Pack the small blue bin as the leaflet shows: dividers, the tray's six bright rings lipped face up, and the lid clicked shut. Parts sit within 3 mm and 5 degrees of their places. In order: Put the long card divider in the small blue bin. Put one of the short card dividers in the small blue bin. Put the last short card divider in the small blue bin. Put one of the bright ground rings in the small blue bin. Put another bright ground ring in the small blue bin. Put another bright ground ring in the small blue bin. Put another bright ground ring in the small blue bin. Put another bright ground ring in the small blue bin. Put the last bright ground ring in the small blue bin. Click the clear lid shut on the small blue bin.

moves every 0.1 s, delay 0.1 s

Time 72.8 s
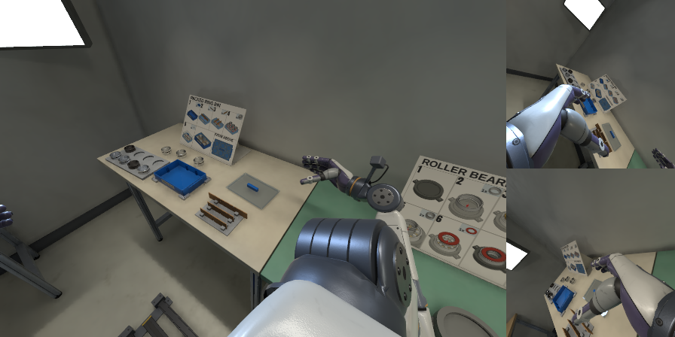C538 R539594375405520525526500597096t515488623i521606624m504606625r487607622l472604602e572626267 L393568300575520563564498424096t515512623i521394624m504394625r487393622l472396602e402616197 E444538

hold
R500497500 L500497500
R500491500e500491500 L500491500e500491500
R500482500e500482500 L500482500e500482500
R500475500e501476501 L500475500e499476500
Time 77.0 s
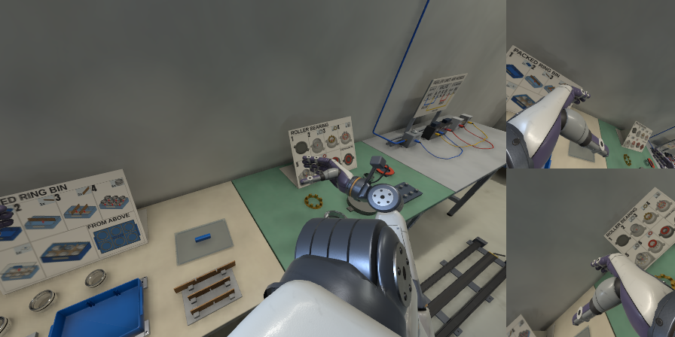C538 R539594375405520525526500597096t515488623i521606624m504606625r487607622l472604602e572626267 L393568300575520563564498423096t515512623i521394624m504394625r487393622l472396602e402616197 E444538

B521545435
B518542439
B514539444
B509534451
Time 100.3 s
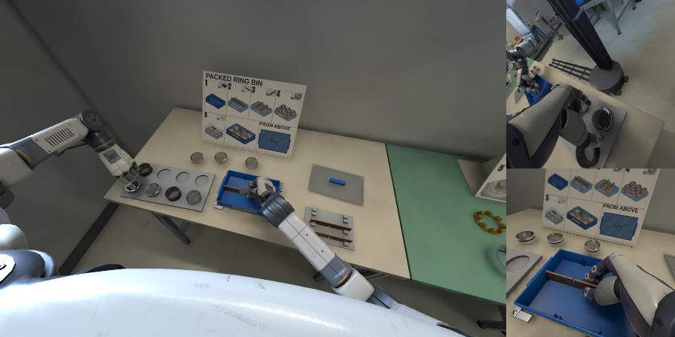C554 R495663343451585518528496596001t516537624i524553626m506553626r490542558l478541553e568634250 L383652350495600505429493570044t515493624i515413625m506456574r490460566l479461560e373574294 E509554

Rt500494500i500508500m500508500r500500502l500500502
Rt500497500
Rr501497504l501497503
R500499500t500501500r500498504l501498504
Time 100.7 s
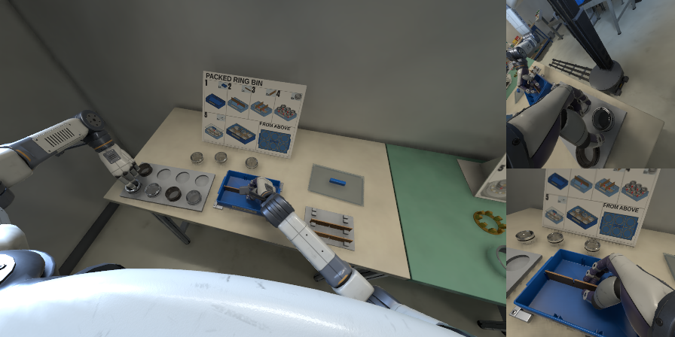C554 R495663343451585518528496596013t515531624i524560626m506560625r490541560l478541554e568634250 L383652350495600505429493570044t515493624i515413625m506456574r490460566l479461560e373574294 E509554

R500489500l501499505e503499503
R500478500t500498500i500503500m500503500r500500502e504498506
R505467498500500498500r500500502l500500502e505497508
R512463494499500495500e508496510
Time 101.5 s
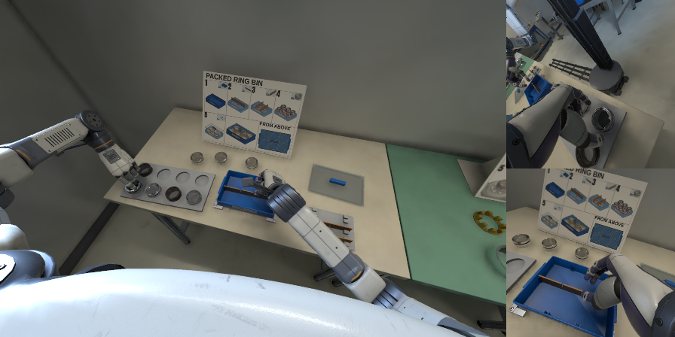C554 R504648339462591515528495596019t515530624i524564626m506564625r490540566l479539560e574632253 L383652350495600505429493570044t515493624i515413625m506456574r490460566l479461560e373574294 E509554

R548500479493500480500e527491500
R547500480493500480500e528490500
R547501480493499480500e527489499
R546501480493500480500e525490497
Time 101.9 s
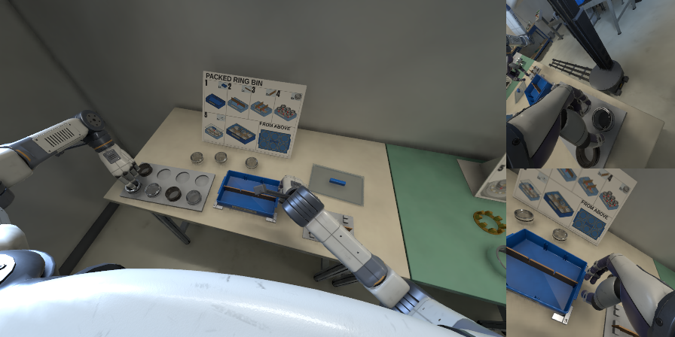C554 R524648330488599507527496596019t515530624i524564626m506564625r490540566l479539560e585629253 L383652350495600505429493570044t515493624i515413625m506456574r490460566l479461560e373574294 E509554

R547501480493500480500e525489496
R546501480494500480500e525488495
R547501480494500480500
R546501480493500481500
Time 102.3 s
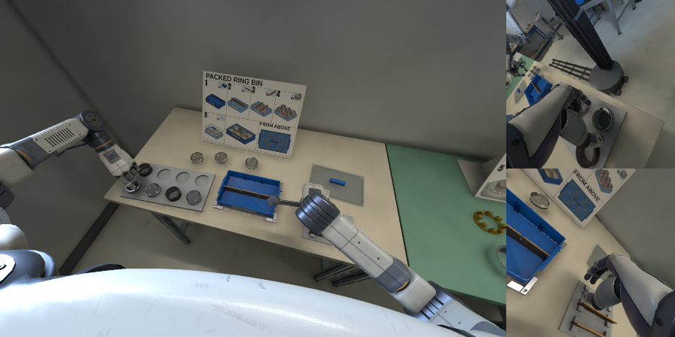C554 R544649322516599498526498597019t515530624i524564626m506564625r490540566l479539560e595624251 L383652350495600505429493570044t515493624i515413625m506456574r490460566l479461560e373574294 E509554

R545501480493500481500
R544502481494500481500
R537506484495500484500
R527509488496500488500e515489493
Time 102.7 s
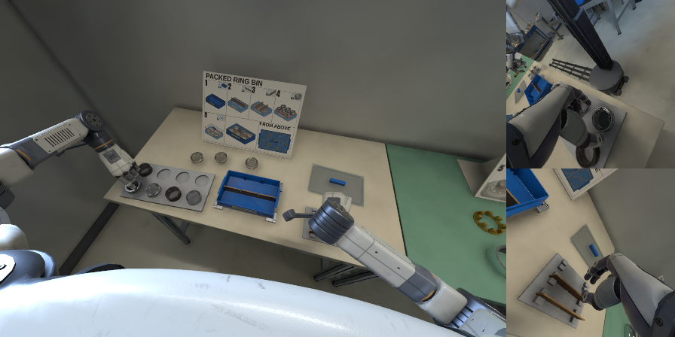C554 R564649313541591490525499597019t515530624i524564626m506564625r490540566l479539560e605619247 L383652350495600505429493570044t515493624i515413625m506456574r490460566l479461560e373574294 E509554

R515508493498500493500e509493497
R506505498499500497500
hold
hold
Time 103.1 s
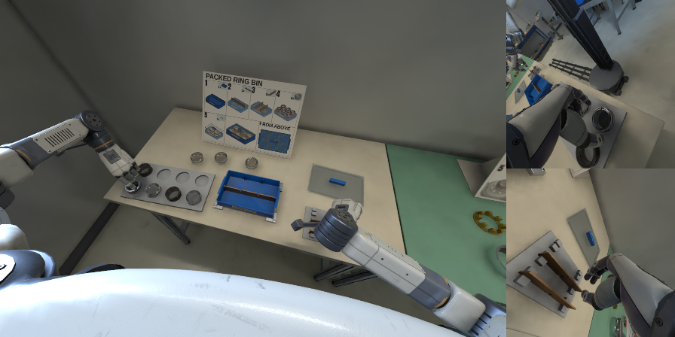C554 R572651310551585487525500597019t515530624i524564626m506564625r490540566l479539560e609616245 L383652350495600505429493570044t515493624i515413625m506456574r490460566l479461560e373574294 E509554

hold
hold
hold
R500508500t500502500i500498500m500498500
R501515500501500500500t500506499i499496499m500496499r500500498l500500498
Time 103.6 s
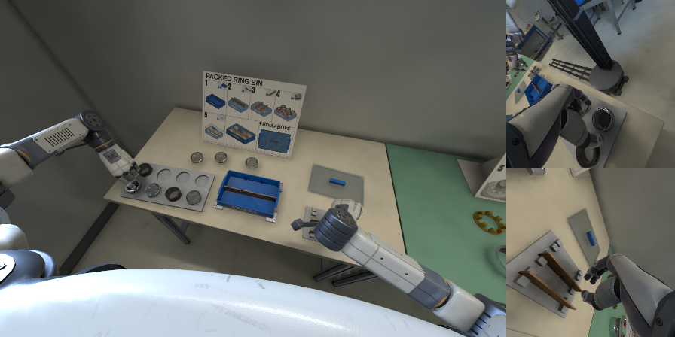C554 R572652310551585487525500597019t515530624i524564626m506564625r490540566l479539560e609616245 L383652350495600505429493570044t515493624i515413625m506456574r490460566l479461560e373574294 E509554

R501520499t500502500i500498500m500498500r499500500l500500499
R501519499t500499500m500501500r500500501l501500500
R500518500i500501500m500501500r500500501l500500501
R500515500m500501500
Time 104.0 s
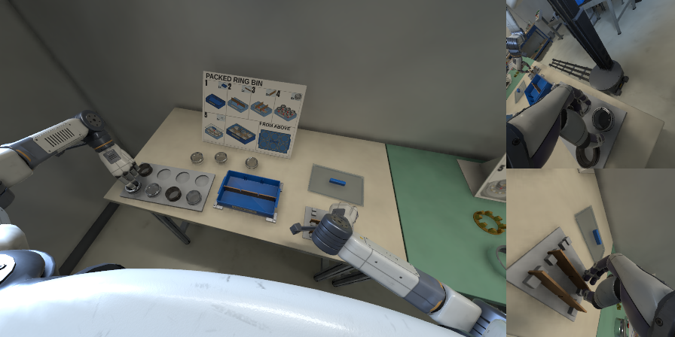C554 R572659310551585488525499597015t515532624i524562626m506562625r490540566l479539559e608617243 L383652350495600505429493570044t515493624i515413625m506456574r490460566l479461560e373574294 E509554

R500509500
hold
R500501500
Rt500504500i500496500m500495500
hold
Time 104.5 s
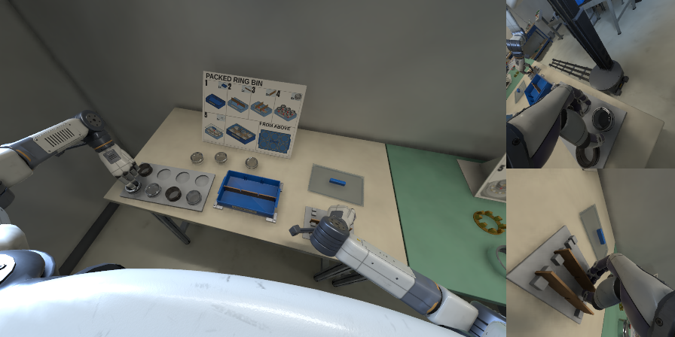C554 R572662310551585488525499597016t515531624i523562625m506563625r490540566l478539560e608617242 L383652350495600505429493570044t515493624i515413625m506456574r490460566l479461560e373574294 E509554

Ri500496500m500495500
Rt500503500i500495500m500495500
Rt500503500m500495500
Rt500503500i500495500m500495500
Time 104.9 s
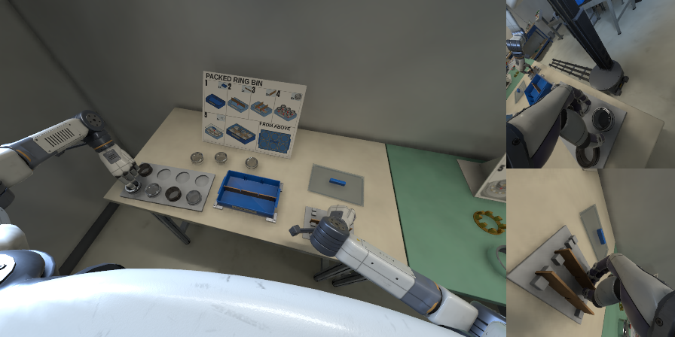C554 R572663310551585488525499597005t516536624i523557625m506556625r490540566l478539560e608617242 L383652350495600505429493570044t515493624i515413625m506456574r490460566l479461560e373574294 E509554

Rt499503500i500495500m500495500
Rt499504500m500497500
Rt500503499i500499499m500498499
Rt501507497i499498498m499497497r500500497l501501498
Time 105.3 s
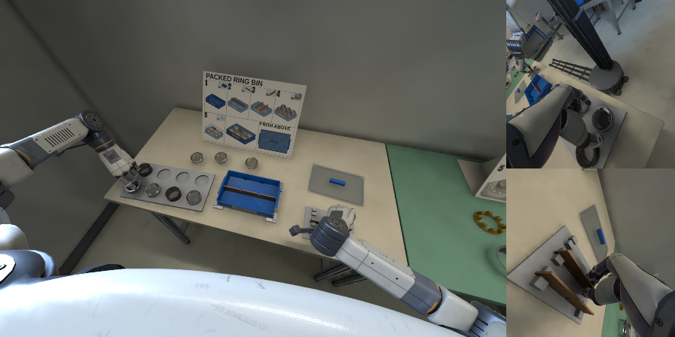C555 R572662310551585488525499597000t515537625i524553626m507552626r490540566l478539560e608617242 L383652350495600505429493570044t515493624i515413625m506456574r490460566l479461560e373574294 E509554

Rt501508497i499497498m499496497
Rt501508498i499496499m500495498r500500497l501501497
Rm500495498r500500497
Rr500500497l500500498
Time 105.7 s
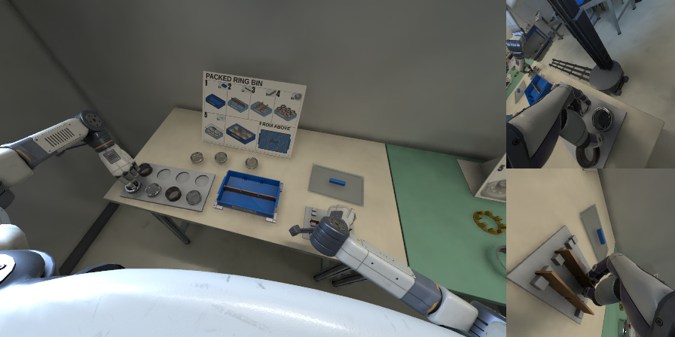C554 R572663310551585488525499597000t515538624i524553625m506552625r490540563l479540557e608617242 L383652350495600505429493570044t515493624i515413625m506456574r490460566l479461560e373574294 E509554

Rr500500497l500500498
hold
R500492500t501508497r500501497l500501498
R500480500
R498466501500499500500r500501497l500501498
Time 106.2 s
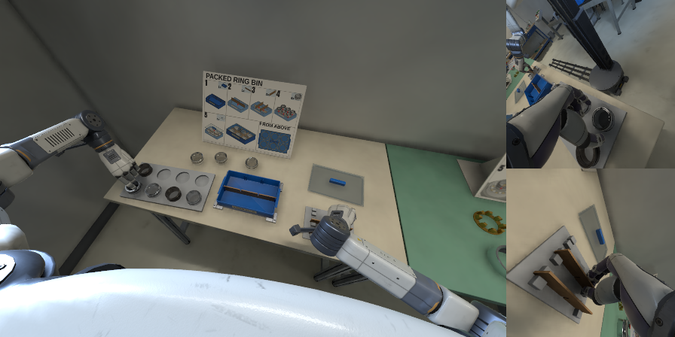C554 R572660310551585488525499597000t515538624i524553625m506552625r490541559l478541554e608617242 L383652350495600505429493570044t515493624i515413625m506456574r490460566l479461560e373574294 E509554

R494454503500497500500e504494515
R485459507500492499500i499496498r500501498l500501498e499497521
R473478513500486499500e492502522
R464495517500482499500e487506520
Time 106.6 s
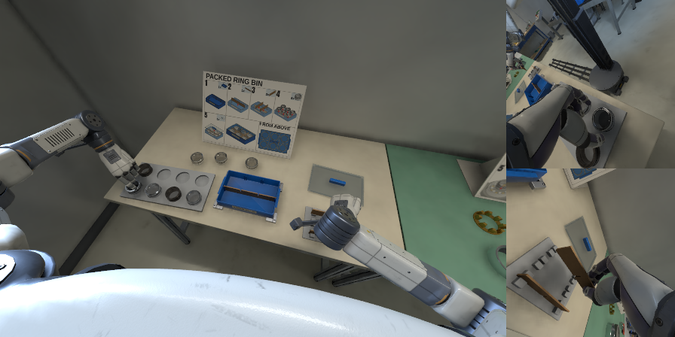C554 R568645312553585492517499598000t515538624i524553625m506552625r490542556l478542552e609615247 L383652350495600505429493570044t515493624i515413625m506456574r490460566l479461560e373574294 E509554

R461500518501480499500r499502500e486505519
R461500518501480499500e487504518
R461501518501479499500e488503519
R461501518501479500500e488502518
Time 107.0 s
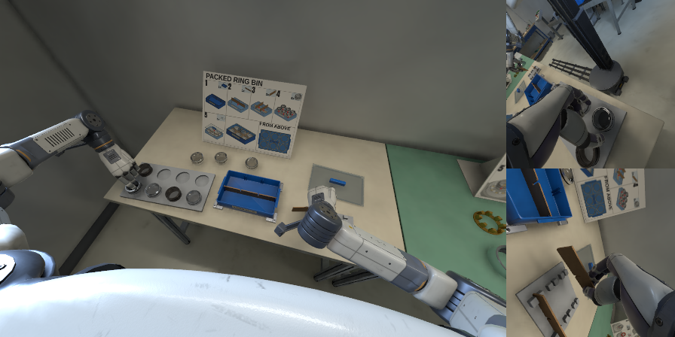C554 R552645320554584507490498599000t516539624i524553625m506552625r490543556l478542551e603618255 L383652350495600505429493570044t515493624i515413625m506456574r490460566l479461560e373574294 E509554

R461501518501479500500e489501518
R461500518501480500500e489499518
R462501518501480499500
R462501518501479500500
